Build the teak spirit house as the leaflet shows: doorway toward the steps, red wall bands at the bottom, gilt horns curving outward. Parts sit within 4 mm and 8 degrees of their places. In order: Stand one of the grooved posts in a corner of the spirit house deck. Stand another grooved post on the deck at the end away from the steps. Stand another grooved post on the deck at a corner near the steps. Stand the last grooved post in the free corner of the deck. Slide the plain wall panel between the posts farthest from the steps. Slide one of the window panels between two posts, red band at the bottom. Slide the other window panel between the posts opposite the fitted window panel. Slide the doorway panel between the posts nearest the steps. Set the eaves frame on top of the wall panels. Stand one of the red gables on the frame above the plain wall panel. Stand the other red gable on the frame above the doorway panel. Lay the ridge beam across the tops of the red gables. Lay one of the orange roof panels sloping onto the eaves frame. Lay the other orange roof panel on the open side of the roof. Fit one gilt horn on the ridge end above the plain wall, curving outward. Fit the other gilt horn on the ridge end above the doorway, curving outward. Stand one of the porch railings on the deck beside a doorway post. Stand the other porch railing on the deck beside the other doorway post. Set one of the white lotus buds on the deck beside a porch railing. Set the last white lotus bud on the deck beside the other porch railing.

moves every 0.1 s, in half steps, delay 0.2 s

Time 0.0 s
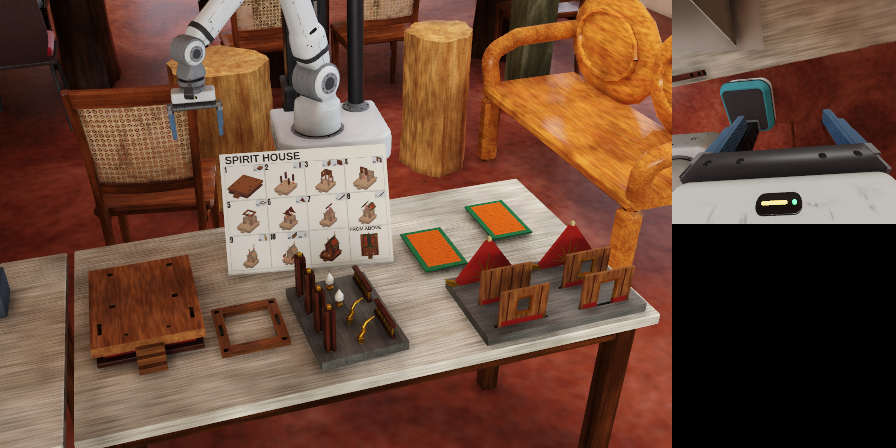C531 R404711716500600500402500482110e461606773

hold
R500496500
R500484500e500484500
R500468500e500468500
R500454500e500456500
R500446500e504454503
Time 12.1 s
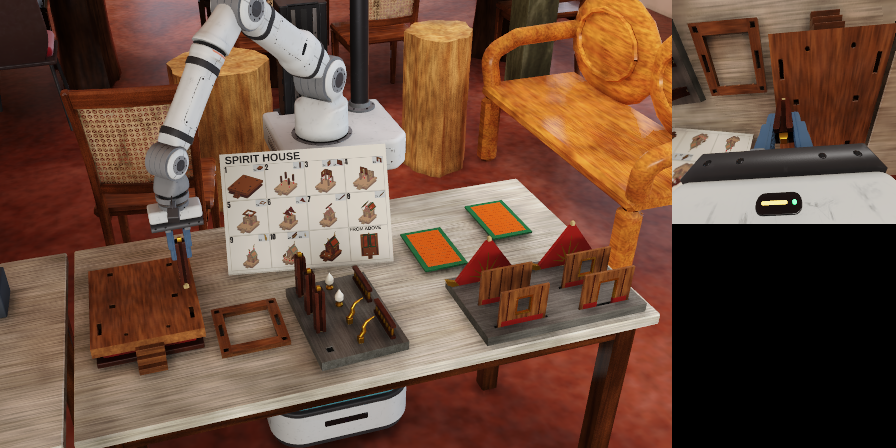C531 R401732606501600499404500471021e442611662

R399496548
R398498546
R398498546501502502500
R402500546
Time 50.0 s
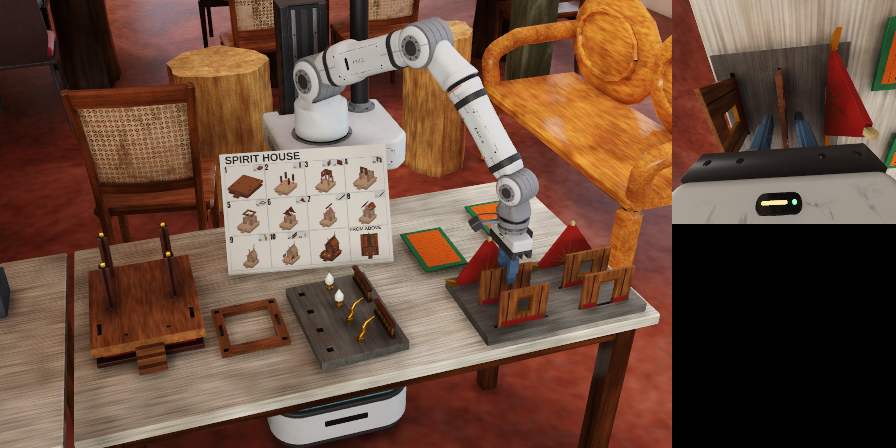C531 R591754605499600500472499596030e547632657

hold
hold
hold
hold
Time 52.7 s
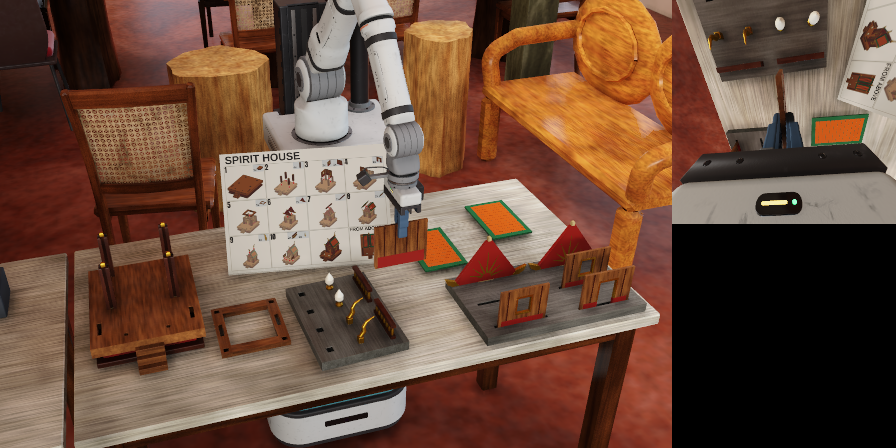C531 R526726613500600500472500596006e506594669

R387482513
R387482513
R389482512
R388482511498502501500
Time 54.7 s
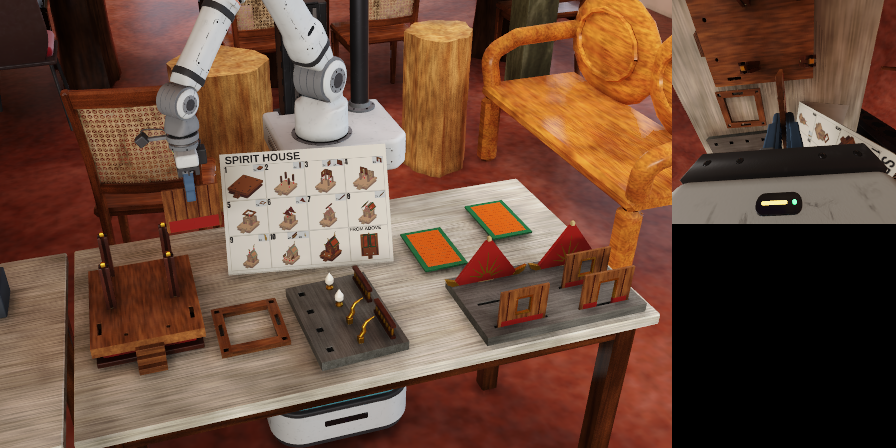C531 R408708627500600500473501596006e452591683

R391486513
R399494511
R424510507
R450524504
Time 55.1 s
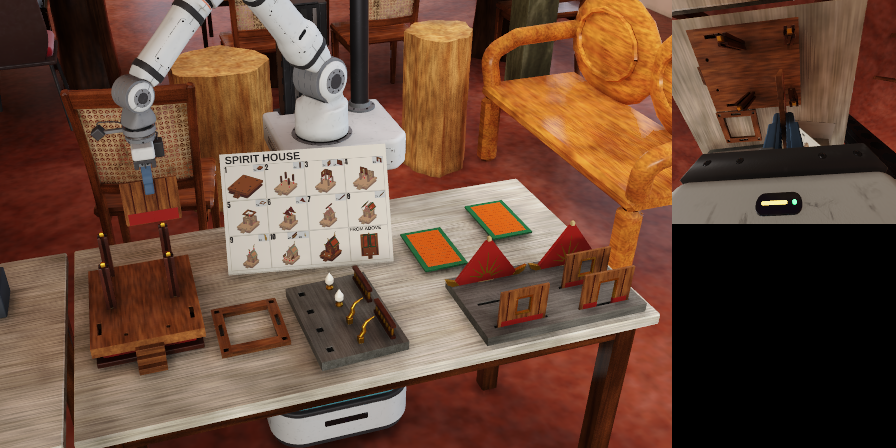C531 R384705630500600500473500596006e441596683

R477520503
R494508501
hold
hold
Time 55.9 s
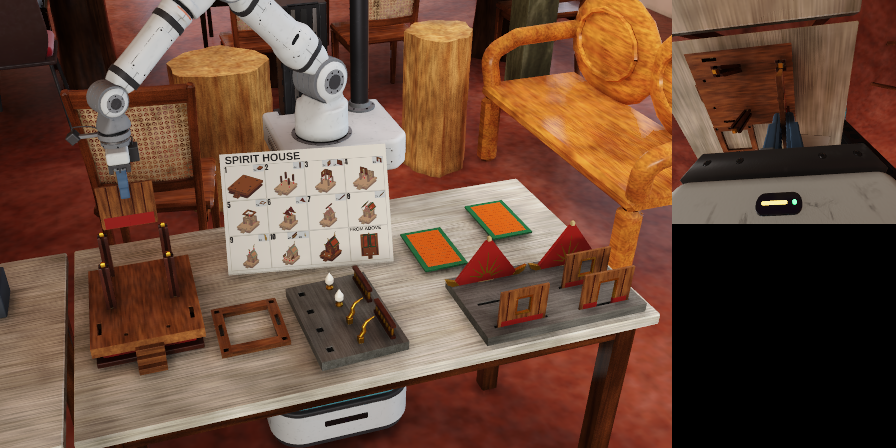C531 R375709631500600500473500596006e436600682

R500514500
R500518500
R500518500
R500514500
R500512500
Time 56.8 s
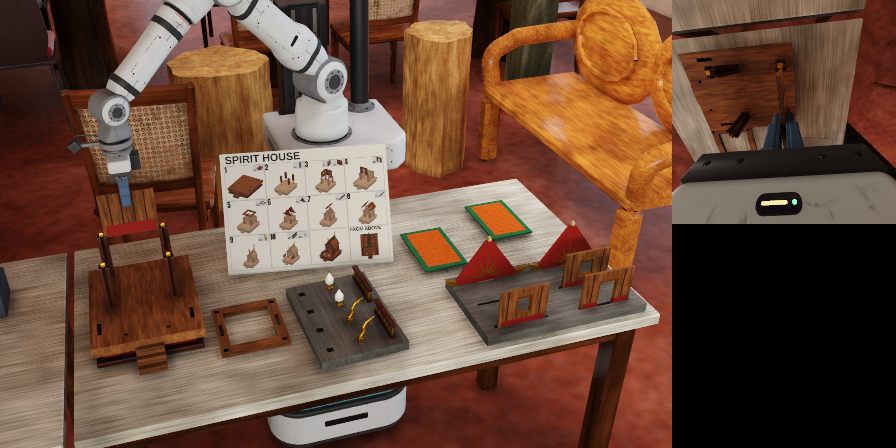C531 R375714631500600500473500596006e435602680

R500546500
R500568500
R500576500501500502500
R501582502
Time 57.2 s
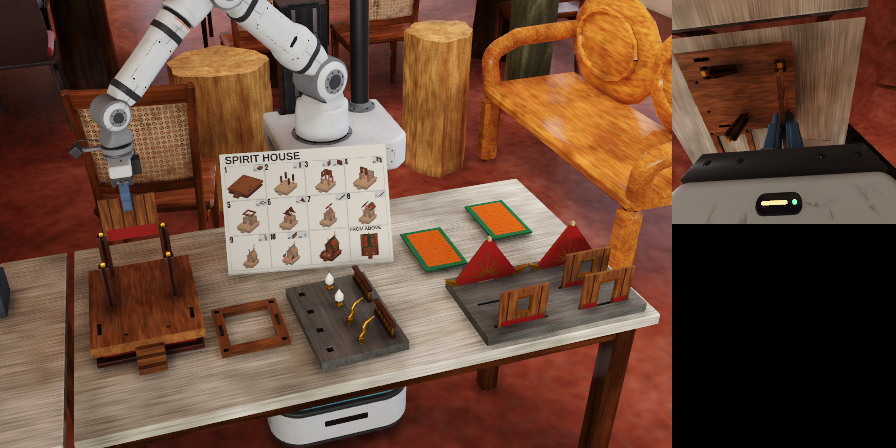C531 R375720631500600500473500596006e432605678

R500578500
R498560501
R500540500
R500518500
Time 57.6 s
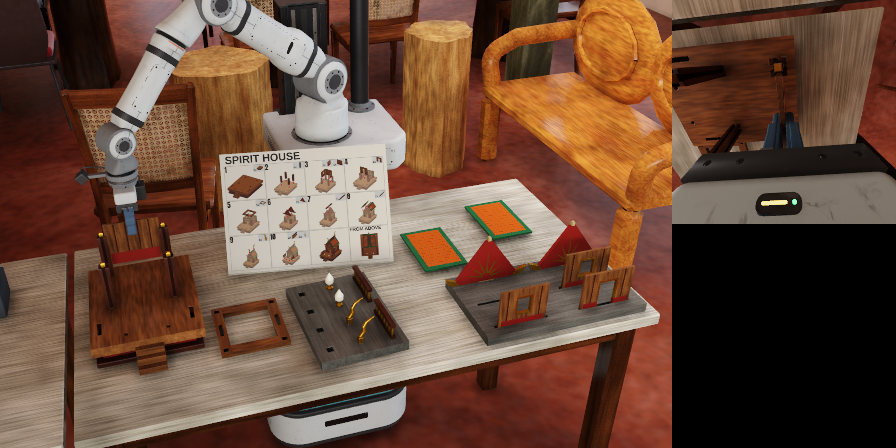C531 R375737631500600500473500596006e427613673

R500506500
hold
hold
R500502500500500500514
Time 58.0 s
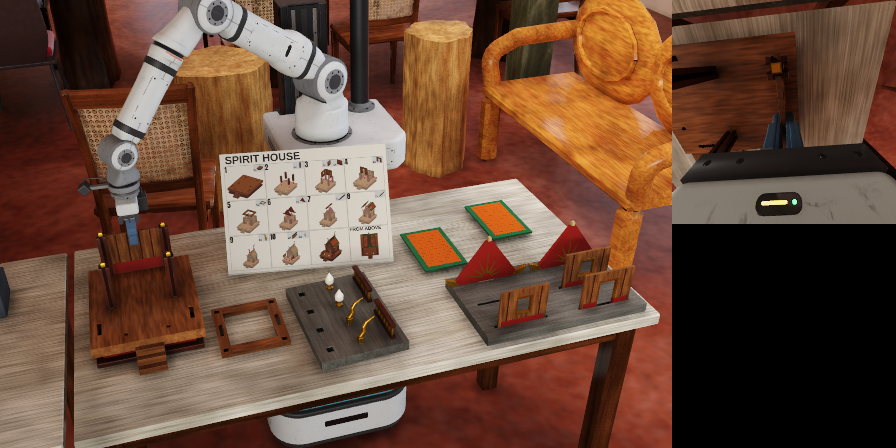C531 R375740631499600500473500596006e426615673

hold
hold
hold
hold
hold
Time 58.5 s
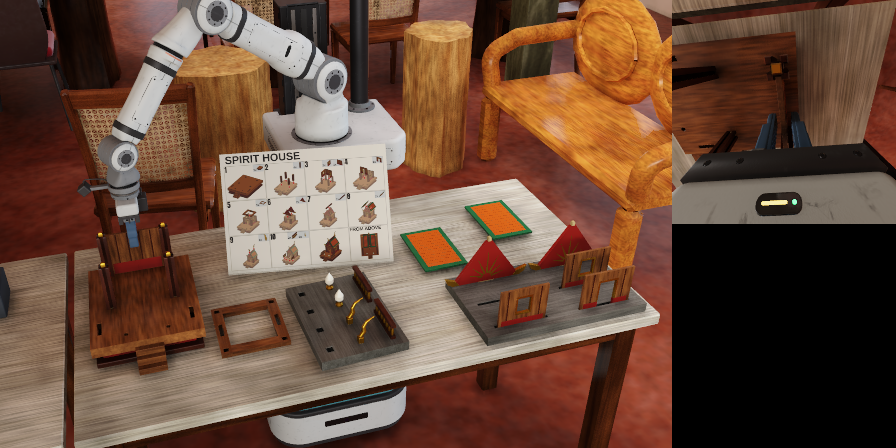C531 R375740631499600500473500596020e426615673

R500478500
R500454500
R500434500
R506430499
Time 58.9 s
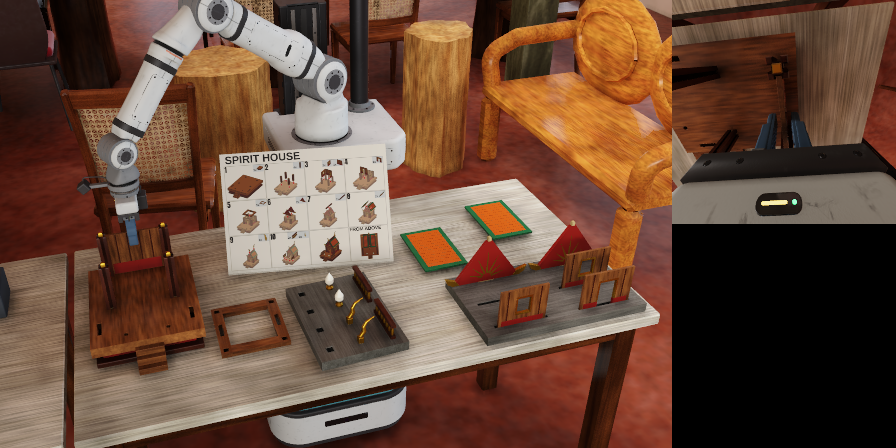C531 R375736631499600500473500596020e428612674

R525442496
R550462491
R580484484
R602498479
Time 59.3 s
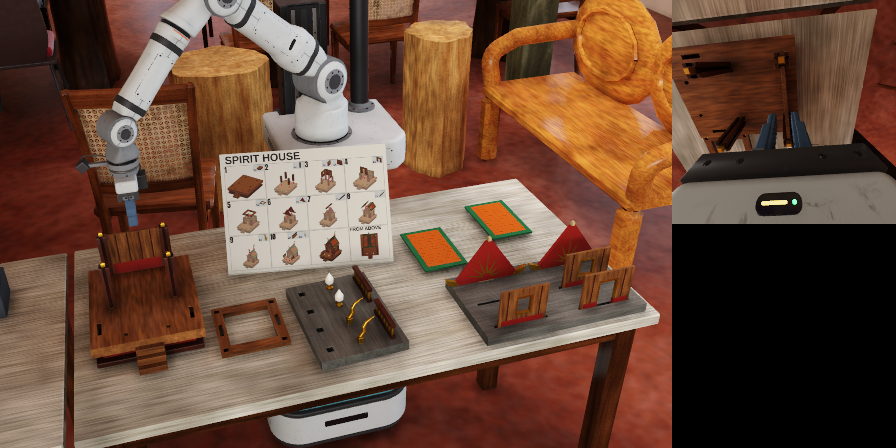C531 R382724629499600500473500596020e434605677

R613506478
R613506478
R611508479
R612506476
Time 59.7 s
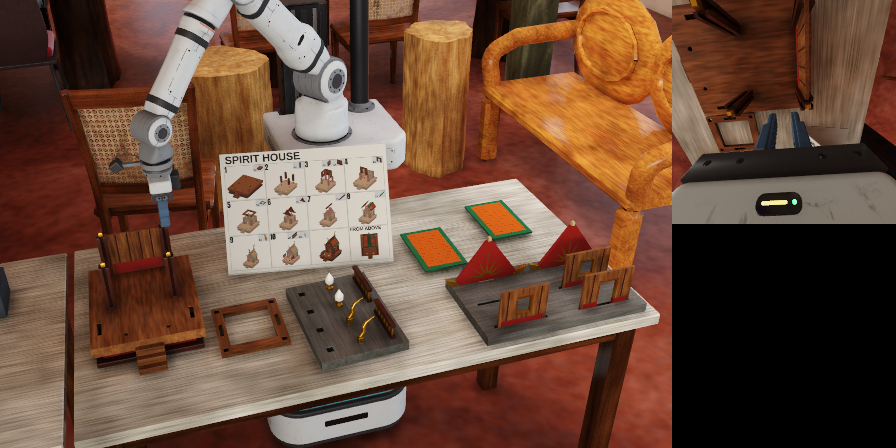C531 R406725624499600500473500596020e445599675

R613508478
R613506478
R611506479
R612506476
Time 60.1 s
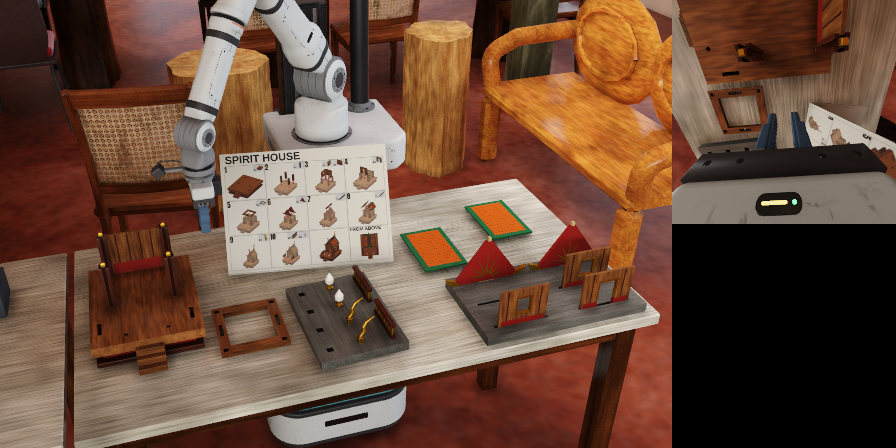C531 R429726620499600500473499596020e457595671

R612508476
R613508478
R613506478
R613506478
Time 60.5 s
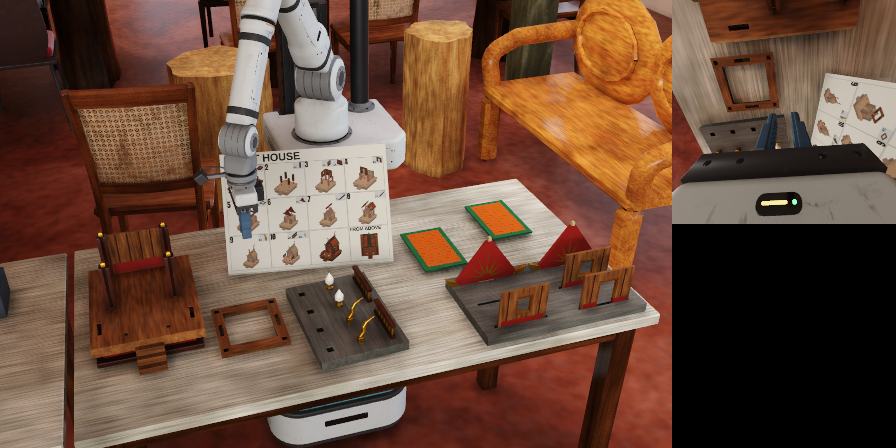C531 R450728615499600500473499596020e469594668

R613506478
R612508476
R612508476
R612508476
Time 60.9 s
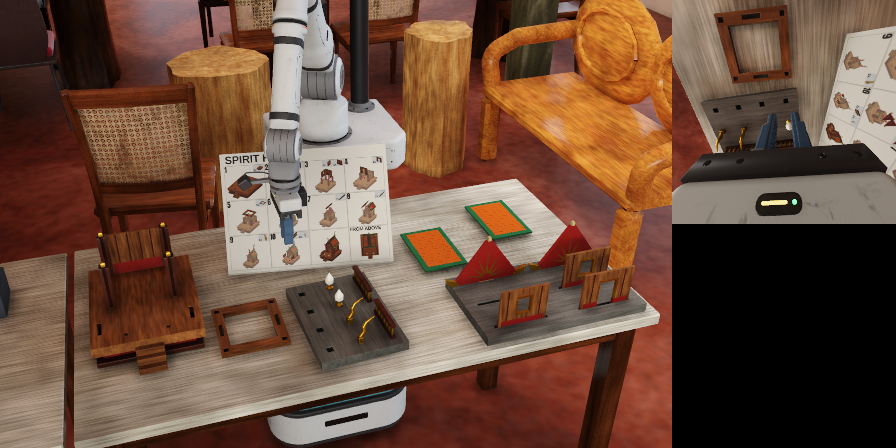C531 R476729610498600500473499596020e481595665

R613506478
R613506478
R612506476
R612506476
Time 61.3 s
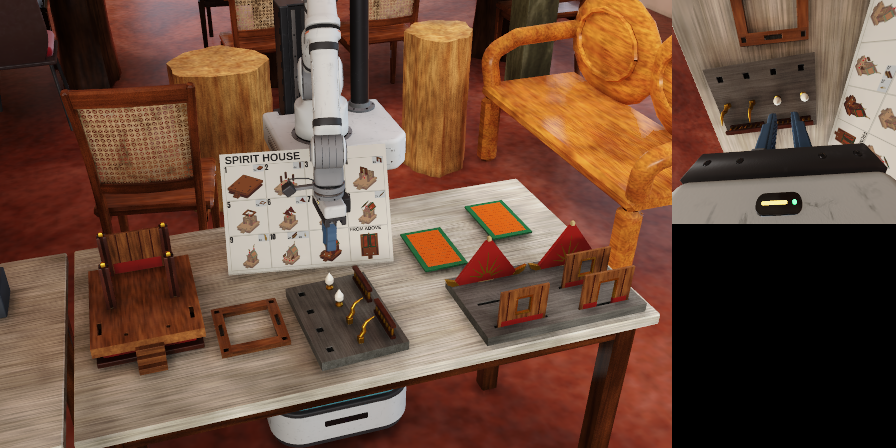C531 R497731605498600500473499596020e493597661

R612508476501498497500
R612506476
R612506476499500498500
R613506478
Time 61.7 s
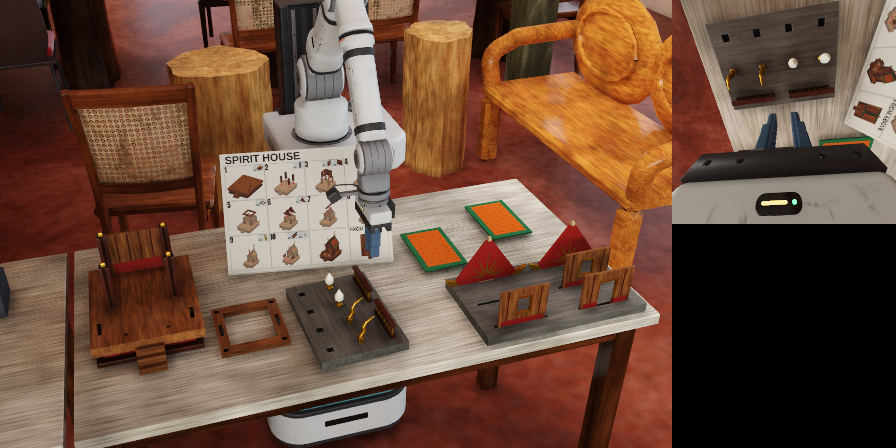C531 R520732600499600501472499596020e506602658

R611508479
R610508477
R612506476
R613506478
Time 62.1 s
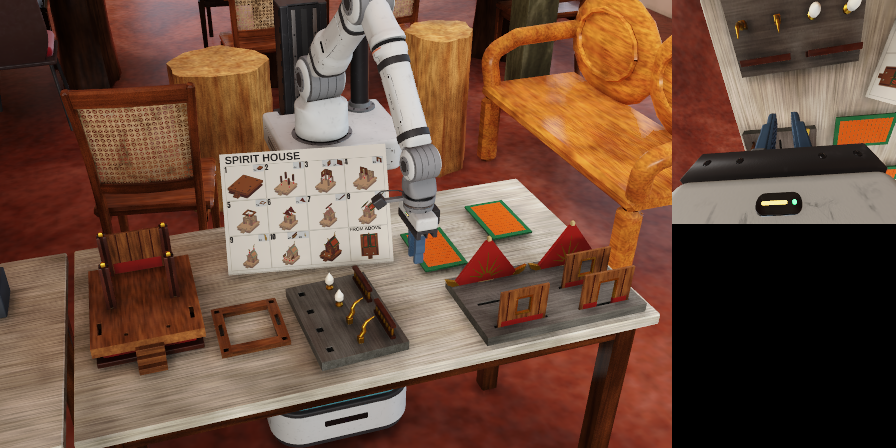C531 R544734595499600500472500596020e518609656

R613506478
R612506476499500498510
R612506476
R613508478
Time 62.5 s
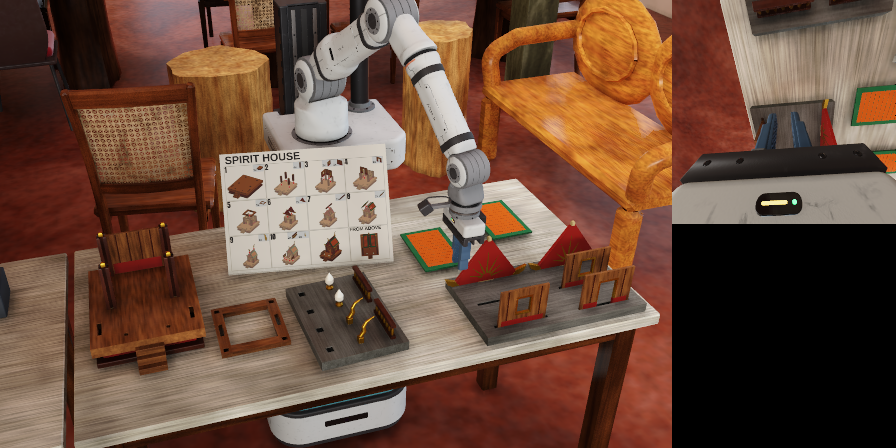C531 R568735590499600500472500596020e531619654

R608510478
R602516479
R577526483
R550532491
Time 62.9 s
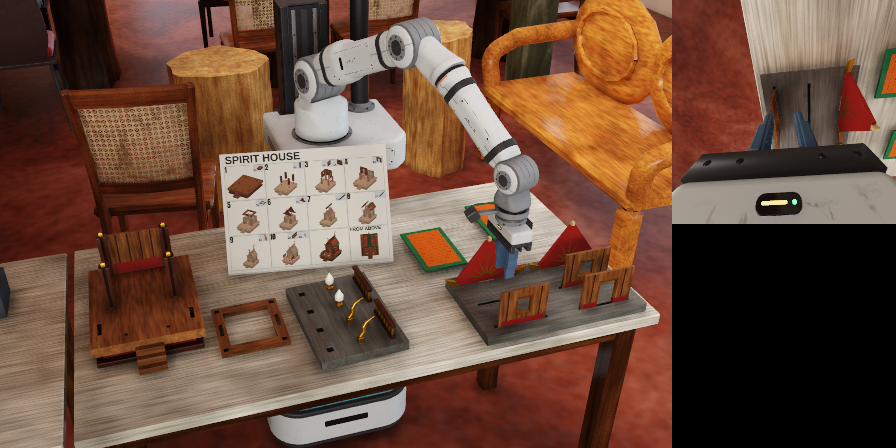C531 R593738585499600500472500596030e542634652

R522522495
hold
hold
hold
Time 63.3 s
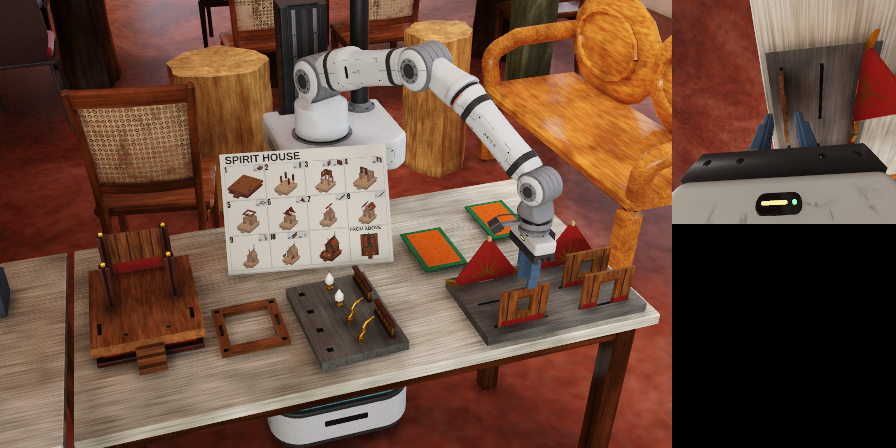C531 R597742584499600500472500596030e546643651

hold
R500514500
R498528501
R498540501
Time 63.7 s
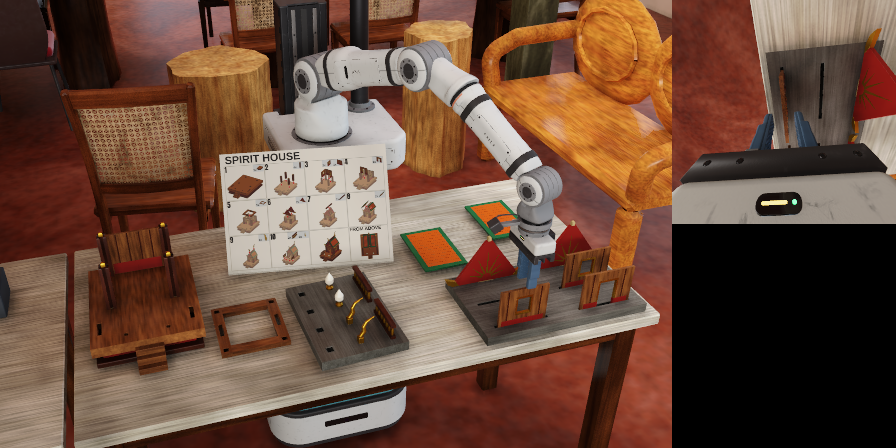C531 R597743584500600500472500596030e546643651

R500542500
R500542500
R500534500
hold
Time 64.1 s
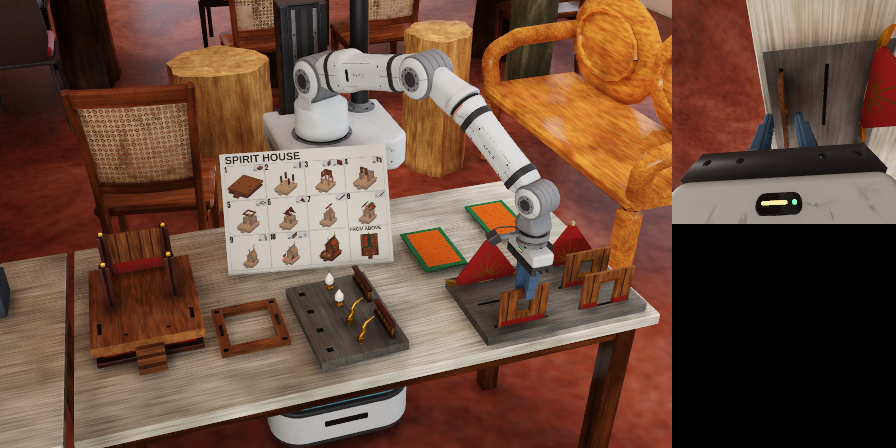C531 R597751584500600500472500596030e547648650

R499504503
hold
R500500500501500502470
hold
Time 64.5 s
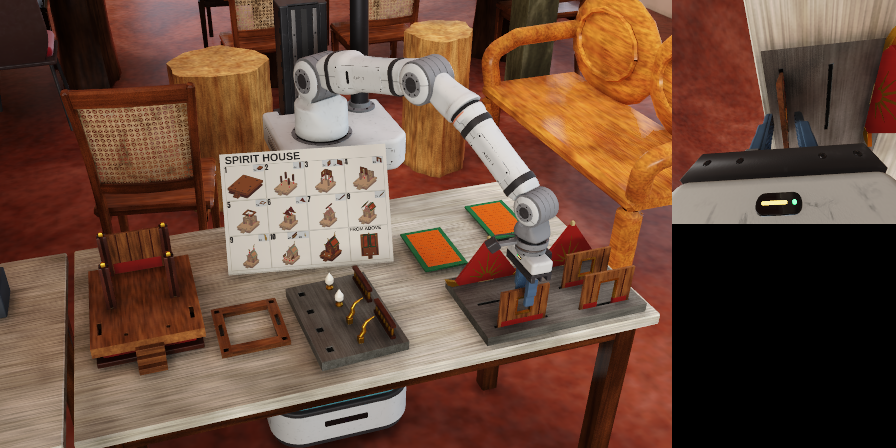C531 R597754584500600500472500596030e547649649

R500500500500500500500
hold
hold
hold
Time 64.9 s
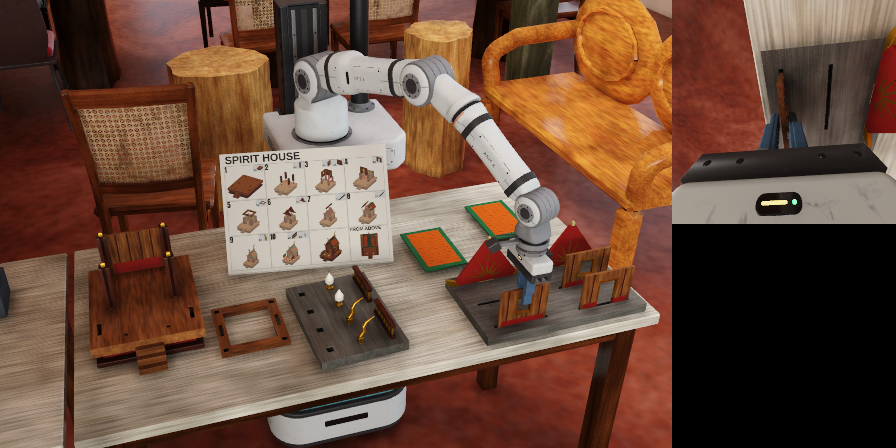C531 R597754584499600500472500596006e548650649

hold
hold
R500480500
R498456501500498500500
R492430502500492500500
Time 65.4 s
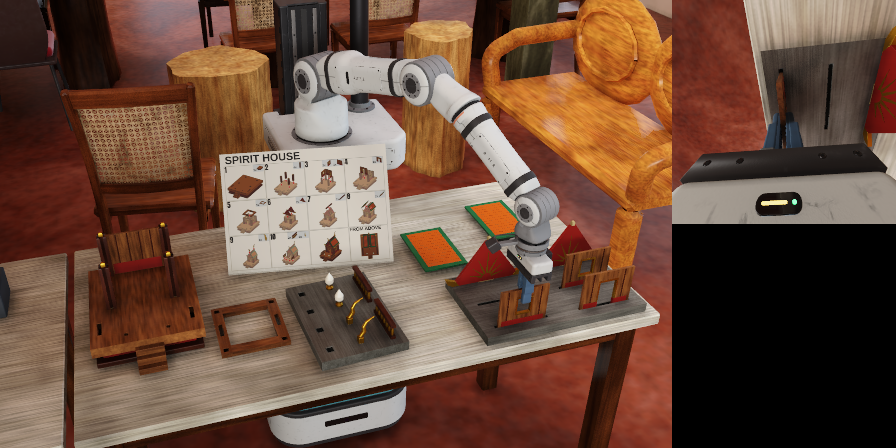C531 R597751584499600500472500596005e547649649

R479420502500486500500
R451426506500482500500
R421446509500480500500
R401464510500480500500
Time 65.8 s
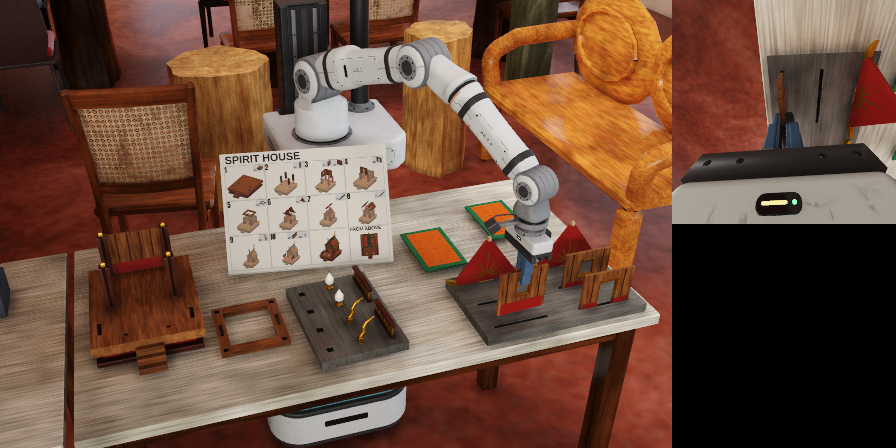C531 R592738585499600500464500593005e543636652

R393474512501480502500
R391480513501480502500
R389480512501480502500
R389480512500480500500
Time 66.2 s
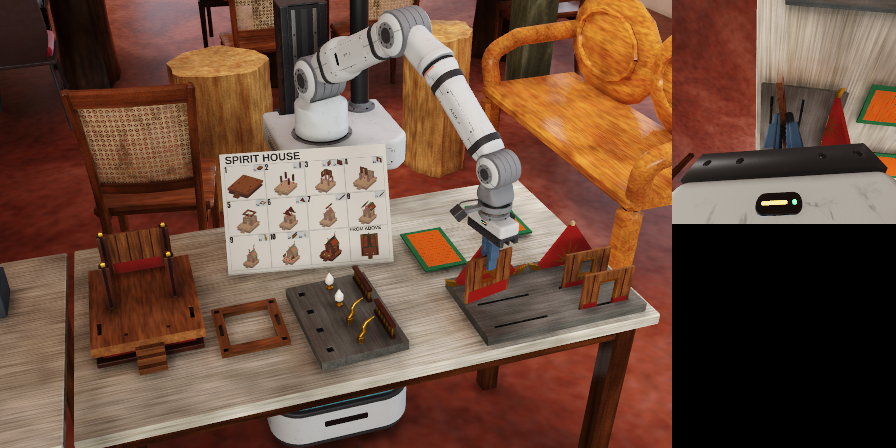C531 R568732587500600500449500586005e531620654

R389480512500480500500
R389480512501480502500
R389480512501480502500
R389480512501480502500
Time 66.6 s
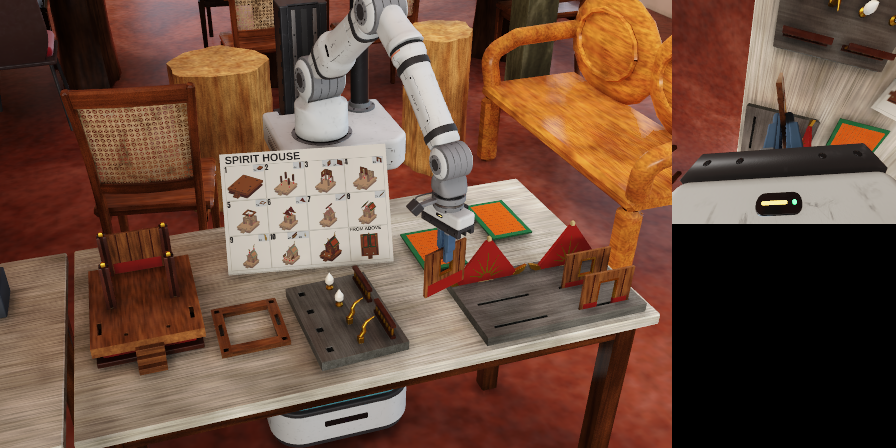C531 R547728590500600500438500579005e519609656

R389480512500480500500
R390480512500480500500
R390480512501482502500
R391480513501482502500
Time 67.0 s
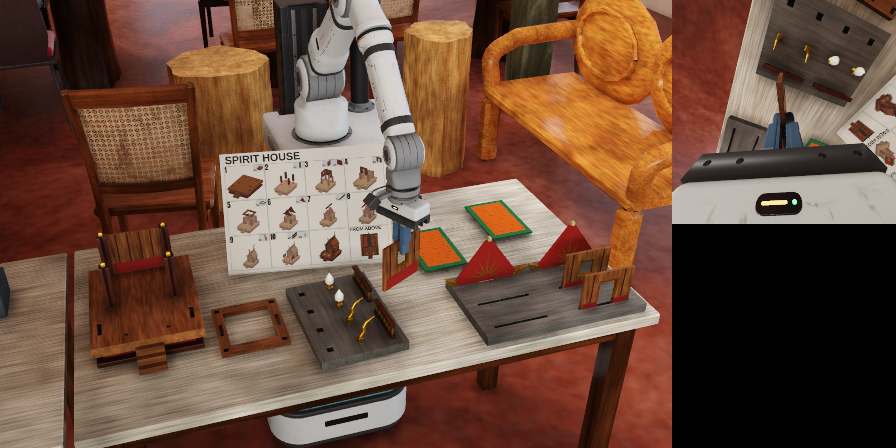C531 R524724592500600499427501569005e506602659

R389480514501480502500
R389480512500480500500
R390482512500480500500
R390480512499480503500
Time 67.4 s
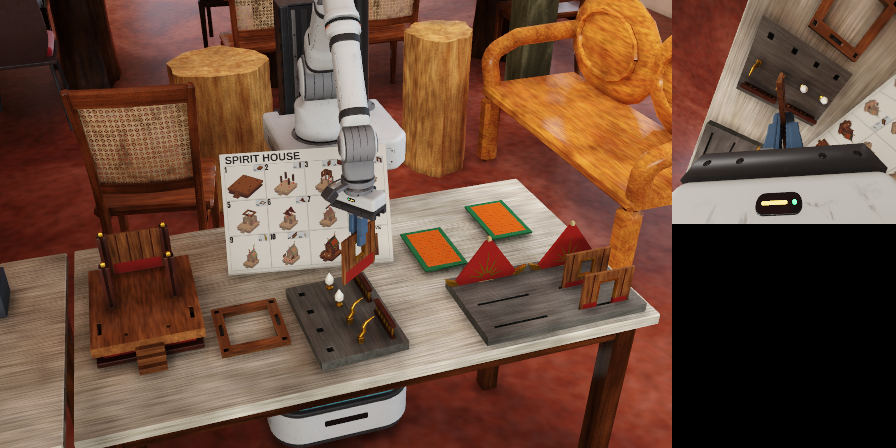C531 R501720595500600500418500558005e494597663

R389480514499480503500
R390480512501480502500
R390482512501480502500
R390480512500480500500
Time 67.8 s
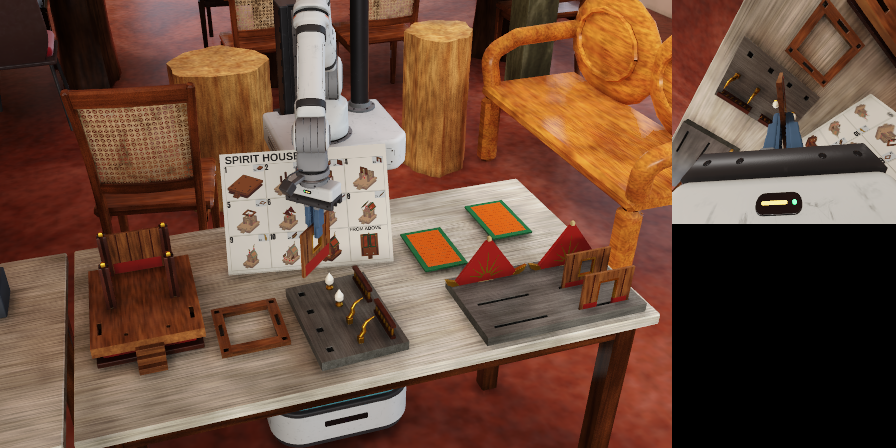C531 R478716598500600500411500545005e483594666

R389480512500480500500
R389480512501480502500
R390480512501480502500
R390480512501480502500
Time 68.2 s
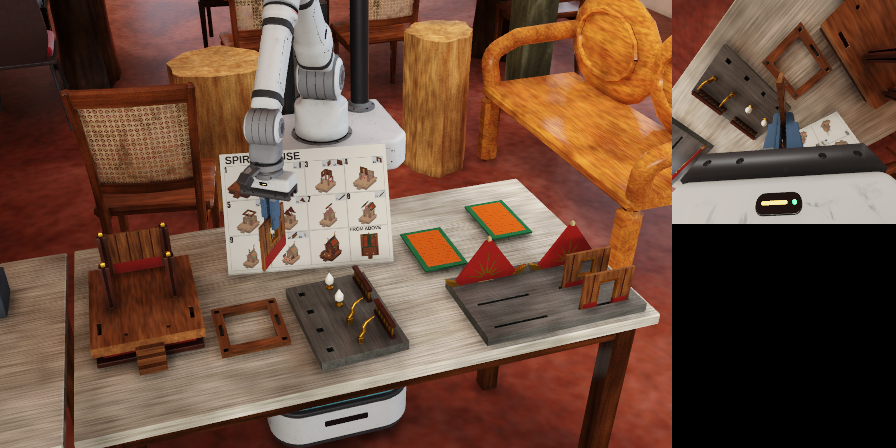C531 R455712600500600500405500531005e473593669

R390480512498480501500
R389482512500480500500
R390482512501482502500
R390480512501482502500
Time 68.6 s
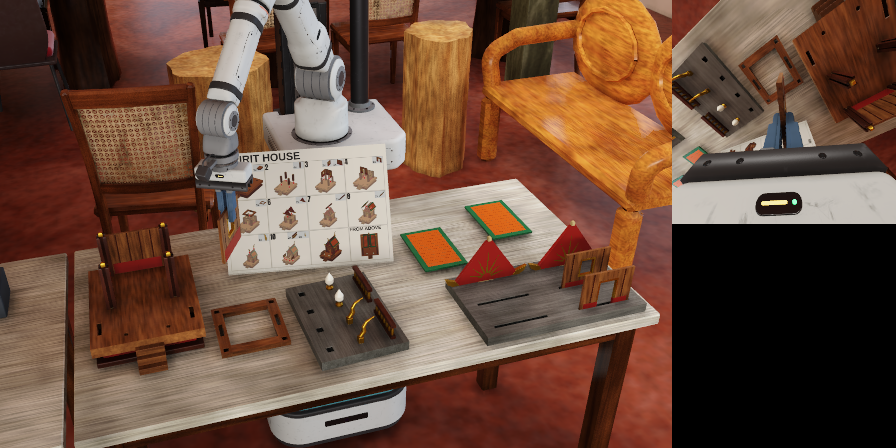C531 R432708603501600500401501517005e463594671

R390480512501480502500
R389480512500480500500
R389480512498480501500
R390480512499480503500
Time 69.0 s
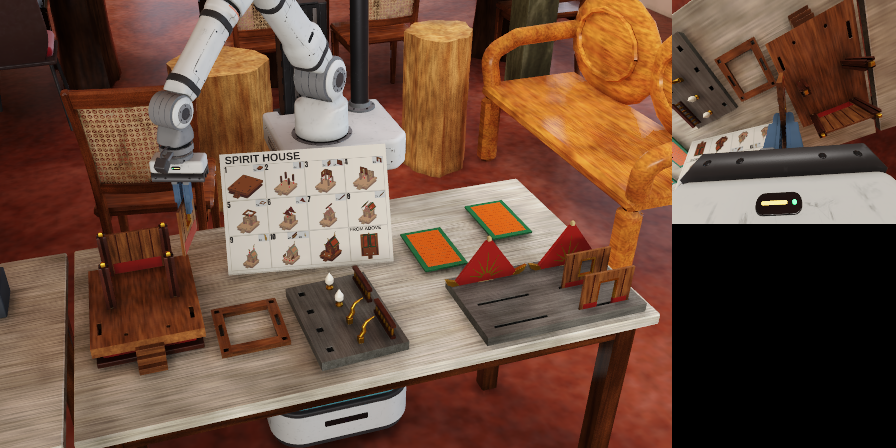C531 R408704606501600500400501503005e452597672

R390480512501480502500
R390484512501480502500
R390490512500480500500
R395510511500480500500
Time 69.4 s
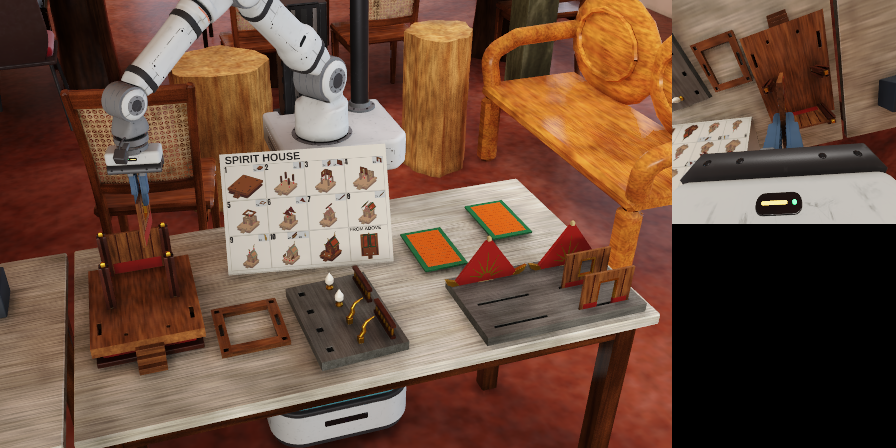C531 R385700608500600500401500488005e441603672

R404532511499480503500
R430546509499484503500
R459542504500490500500
R482524501500496500500
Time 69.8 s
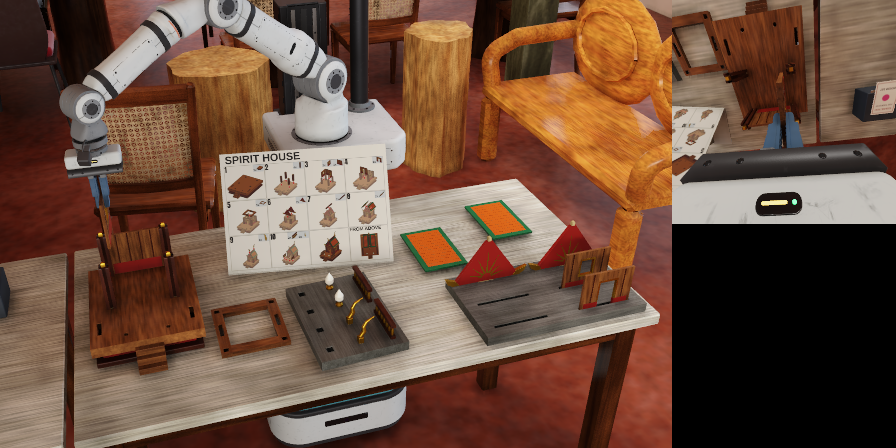C531 R366705611500600500403500475005e430613670

hold
R500500500
hold
hold
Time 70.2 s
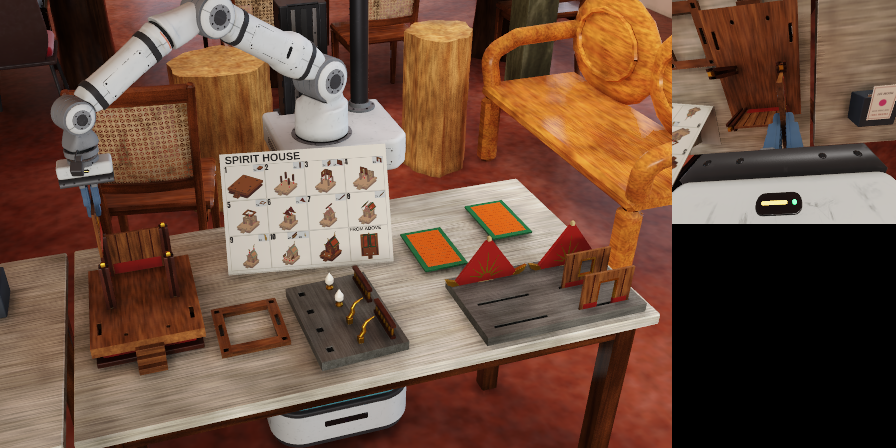C531 R363709611500600500404500473005e428616669

R500498500
hold
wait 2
R498506501
R497514499
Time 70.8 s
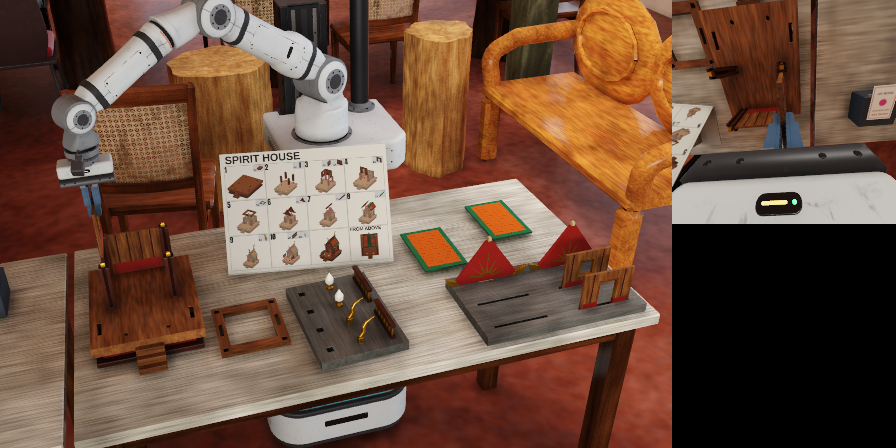C531 R364709611500600500404500473005e428616669

R497518499
R497516499
R497514499
R500510500
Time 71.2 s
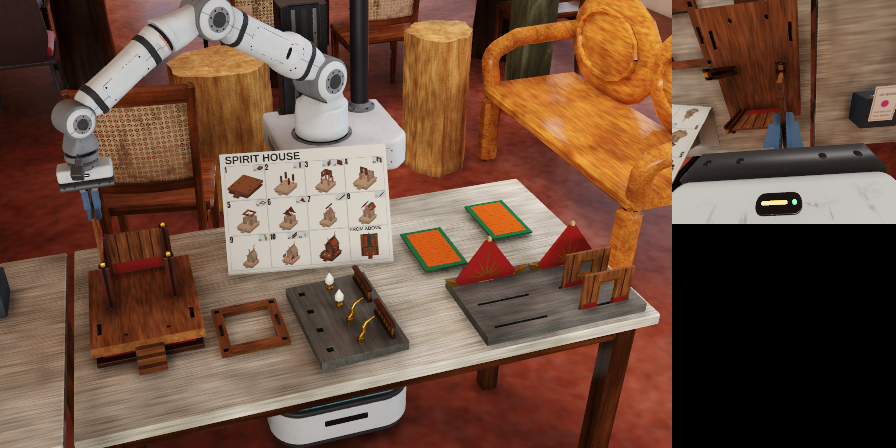C531 R363712610500600500404500473005e427618669

R500506500
hold
hold
R500522500
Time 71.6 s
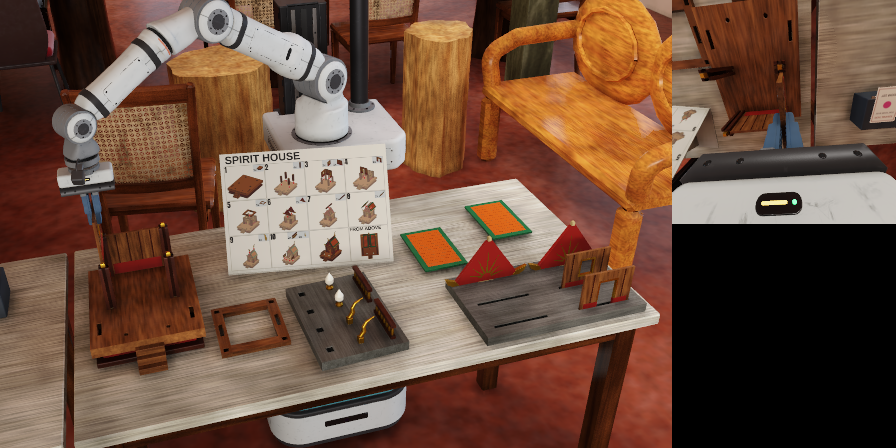C531 R363714610500600500404500473005e426618668

R500546500
R500568500
R500578500
R500582500
